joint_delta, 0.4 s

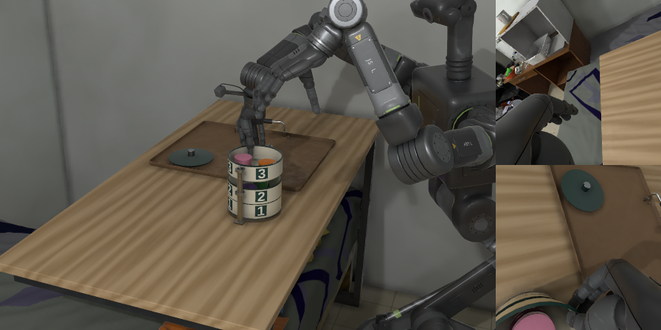R joints 123 20 -122 79 109 -83 128, 561 -125 146, -9 38 -92, 19 -90 -39, 0, tips 15 39 124, 20 54 125, 4 54 124, -12 47 121, -27 51 109. L joints 108 44 -42 83 66 -115 26, 525 319 424, 0 0 -100, -100 0 0, 96, tips 15 12 123, 21 -106 124, 4 -106 125, -13 -107 122, -28 -104 102. Torso joints 214. Base. Camera 709 1498 832, -8 -91 -41, -100 9 1

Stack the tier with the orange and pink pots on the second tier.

R500496480504509524500500t500513495i500490496m500494497r500500500l500500500 L499500500501500500500500 B500500500
